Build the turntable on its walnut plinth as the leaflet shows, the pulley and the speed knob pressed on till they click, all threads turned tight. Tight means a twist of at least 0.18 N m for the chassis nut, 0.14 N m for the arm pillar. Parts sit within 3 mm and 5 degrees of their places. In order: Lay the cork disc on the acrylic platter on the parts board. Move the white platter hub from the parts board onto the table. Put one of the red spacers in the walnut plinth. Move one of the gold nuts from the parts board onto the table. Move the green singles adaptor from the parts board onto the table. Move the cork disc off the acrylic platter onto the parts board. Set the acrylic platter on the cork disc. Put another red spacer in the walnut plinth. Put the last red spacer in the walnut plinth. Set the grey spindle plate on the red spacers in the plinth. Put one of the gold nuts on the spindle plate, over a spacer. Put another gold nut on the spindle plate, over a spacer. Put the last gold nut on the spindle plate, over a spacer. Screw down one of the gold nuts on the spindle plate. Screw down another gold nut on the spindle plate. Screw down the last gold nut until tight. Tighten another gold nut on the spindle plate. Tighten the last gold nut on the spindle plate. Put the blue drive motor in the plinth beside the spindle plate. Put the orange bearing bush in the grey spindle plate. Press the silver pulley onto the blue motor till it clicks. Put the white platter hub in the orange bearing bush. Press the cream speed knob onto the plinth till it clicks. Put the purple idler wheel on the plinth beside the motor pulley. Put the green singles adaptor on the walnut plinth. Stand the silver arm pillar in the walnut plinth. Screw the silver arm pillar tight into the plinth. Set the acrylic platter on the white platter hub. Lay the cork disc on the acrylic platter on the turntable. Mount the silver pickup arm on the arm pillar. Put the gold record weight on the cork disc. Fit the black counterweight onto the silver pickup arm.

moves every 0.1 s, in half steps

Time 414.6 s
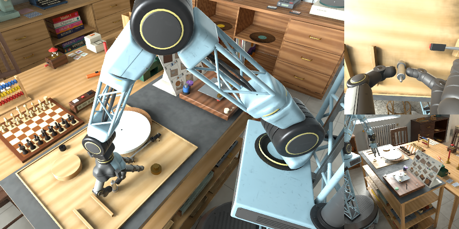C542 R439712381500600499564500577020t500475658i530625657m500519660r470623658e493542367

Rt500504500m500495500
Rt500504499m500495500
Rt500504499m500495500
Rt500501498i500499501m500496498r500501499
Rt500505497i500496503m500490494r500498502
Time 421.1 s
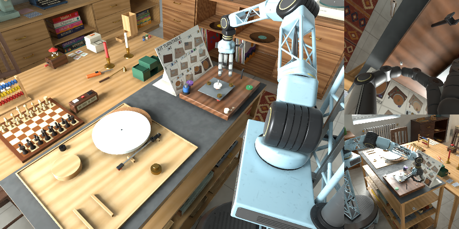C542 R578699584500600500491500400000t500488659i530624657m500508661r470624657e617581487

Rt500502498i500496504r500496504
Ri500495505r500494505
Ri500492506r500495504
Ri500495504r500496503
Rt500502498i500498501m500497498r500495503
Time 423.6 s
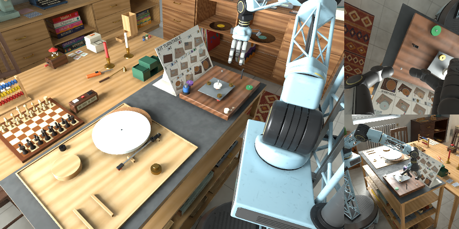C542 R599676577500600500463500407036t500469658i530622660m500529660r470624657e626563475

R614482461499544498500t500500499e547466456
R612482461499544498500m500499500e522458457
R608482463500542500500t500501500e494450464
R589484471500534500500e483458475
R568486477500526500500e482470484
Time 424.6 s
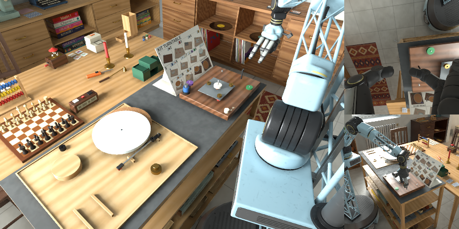C542 R635670565500600500424500435035t500470658i530624657m500528660r470624657e628548462

hold
hold
hold
R499500498
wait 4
R497500500 B499500500
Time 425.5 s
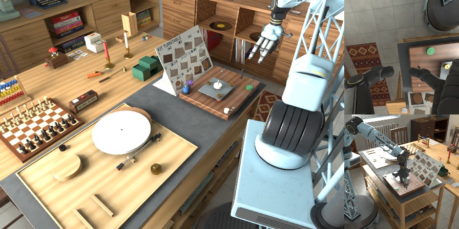C542 R635670565500600500424500435035t500470658i530624657m500528660r470624657e628548462

R493500501 B497500500
R491500502 B495500500
R490498503 B494500499
R488498504 B493500499
R487500506 B492500499
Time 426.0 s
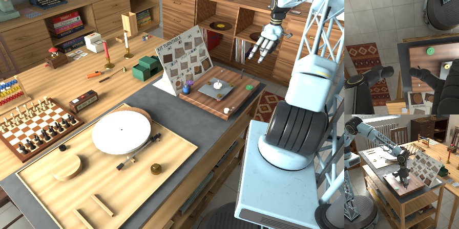C542 R635670565500600500424500435035t500470658i530624657m500528660r470624657e629548462

R482500506 B491500499
R479500506 B489500499
R475498507 B488500499
R473500508 B487500499
R473500508 B486500499
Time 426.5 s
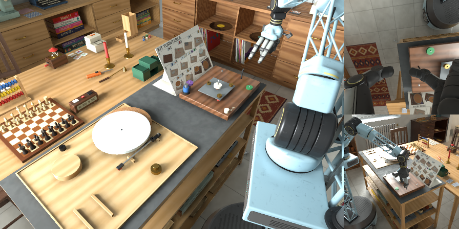C542 R635670565500600499424500435035t500470658i530624657m500528660r470624657e632549462

R470500511 B485500500
R470498511 B484500500
R469498509 B484500500
R469500509 B484500499
R470500511 B483500499
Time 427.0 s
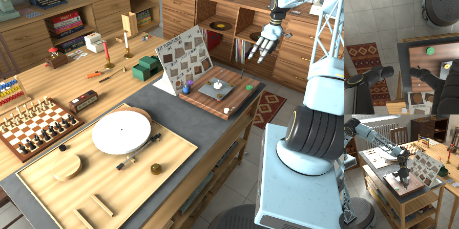C542 R634670565500600499424500435035t500470658i530624657m500528660r470624657e636549462

R466500512 B483500500
R467500510 B483500500
R465500510 B483500500
R467500510 B483500500
R470500511 B483500500
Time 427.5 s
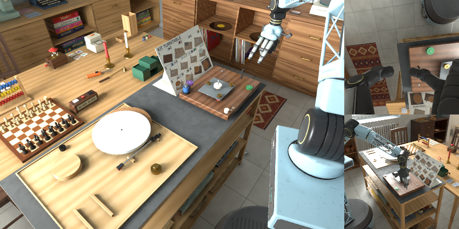C542 R635670565500600499424500435035t500470658i530624657m500528660r470624657e640551461

R467500510 B483500500
R470498511 B484500500
R472498509 B485500500
R473500508 B486500500
R473500508 B487500500
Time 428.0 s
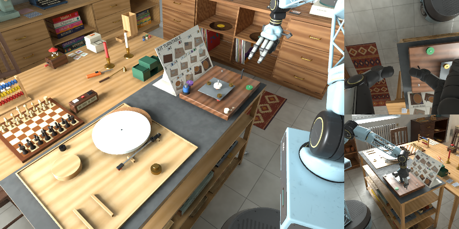C542 R634670565500600499424500435035t500470658i530624657m500528660r470624657e644552461

R478498507 B487500500
R479498506 B488500500
R481500505 B490500500
R482500506 B491500501
R481502505 B492500501
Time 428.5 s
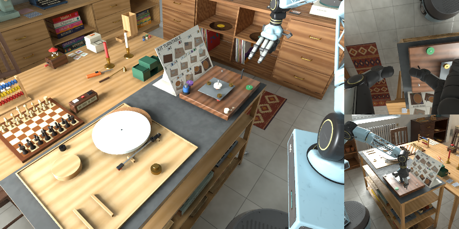C542 R635670565500600499424500435035t500470658i530624657m500528660r470624657e647553461

R487500503 B494500501
B495500500
R494500502
B498500500
hold
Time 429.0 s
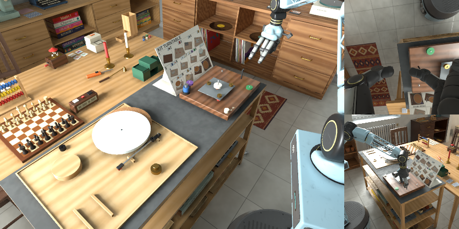C542 R635670565500600499424500435035t500470658i530624657m500528660r470624657e648554460

R497498500
R497498500
R494500499 B500500499
R499500498
R500500500 B500500498
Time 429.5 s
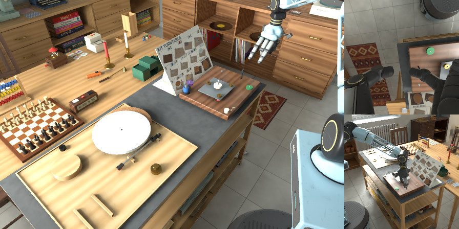C542 R635670565500600500424500435035t500470658i530624657m500528660r470624657e648554460

R497500500 B500500497
R494500499 B500500496
R493498498500498500500 B500500495
R492498499 B500500495
R490500500 B500500495
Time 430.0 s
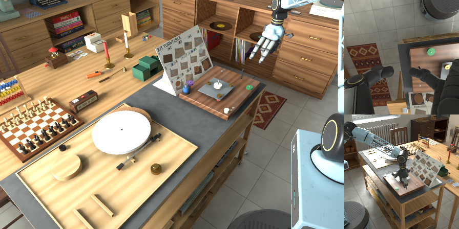C542 R636670565500600500424500435035t500470658i530624657m500528660r470624657e649553460

R486500501500498500500 B500500495
R484500500 B500500494
R483500498500498500500 B500500493
R483500498500498500500 B500500493
R483498498 B500500493
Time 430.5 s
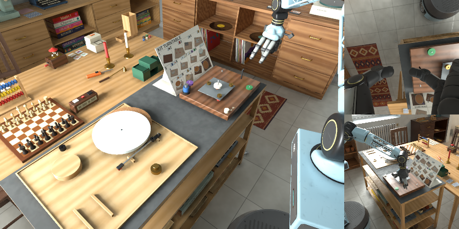C542 R637670565500600499423500436035t500470658i530624657m500528660r470624657e649553461

R479498499500496500500 B500500492
R477500500 B500500491
R477500500500496500500 B500500491
R476500499 B500500491
R476498499501496502500 B500500490
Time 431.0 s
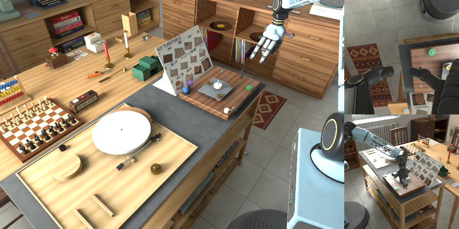C542 R638670565500600500423500436035t500470658i530624657m500528660r470624657e650553461

R473500498 B500500489
R472500499500496500500 B500500489
R467500500500496500500 B500500489
R466498499500494500500 B500500489
R469498499 B500500488
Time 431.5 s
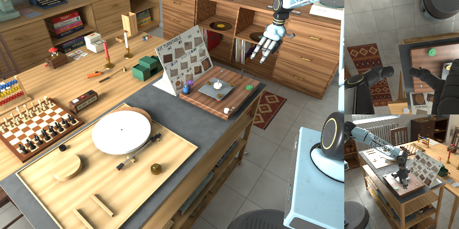C542 R638670565500600500423500436035t500470658i530624657m500528660r470624657e651553461

R469498499500496500500 B500500487
R467500500500496500500 B500500486
R463500498500494500500 B500500486
R460500498500494500500 B500500486
R459498499500494500500 B500500486
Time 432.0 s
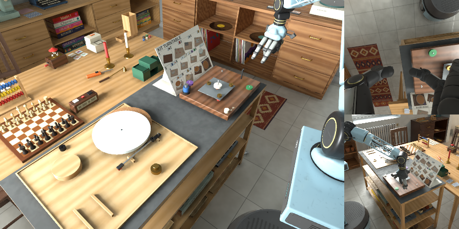C542 R640670565500600500423500436035t500470658i530624657m500528660r470624657e652552461

R460498501500494500500 B500500485
R459500499500494500500e491502505 B500500485
R459500499500496500500 B500500484
R456500499500494500500 B500500484
R453500499500494500500 B500500484
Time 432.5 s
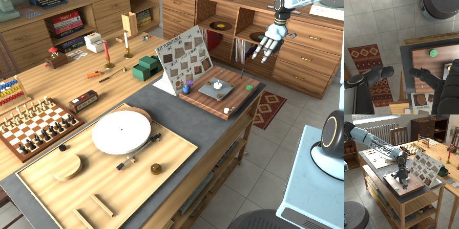C542 R640670565501600500422500437035t500470658i530624657m500528660r470624657e654552461

R453500499500494500500 B500500483
R453500499500494500500 B500500482
R453500499501494502500 B500500482
R449500500500492500500 B498500481
R456498499500492500500 B498500480
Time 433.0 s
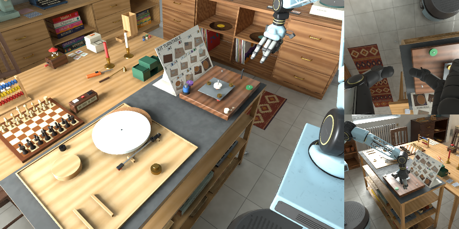C542 R639670566501600499423501437035t500470658i530624657m500528660r470624657e655552461

R461496495501494502500 B498500479
R459496494501494502500 B499500480
R451498493500492503500 B500500481
R444500493498492501500 B501500481
R445502495500492500500 B501500480
